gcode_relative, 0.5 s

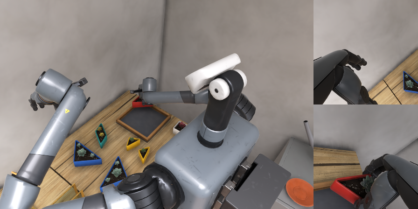R 645 -353 78, 1 0 -100, 79 -61 0, 54, tips 17 12 123, 27 84 125, 6 80 124, -14 42 56. L 521 198 469, -1 0 -100, -100 0 1, 96, tips 17 13 122, 29 -106 123, 6 -107 125, -18 -107 121. Base. Camera -105 417 1117, 45 -54 -71, -73 -68 6

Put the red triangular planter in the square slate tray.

T1 G91 G1 X3.1 Y-2.5 Z-22.3 A0.4 B0.2 C-0.2 S39.5
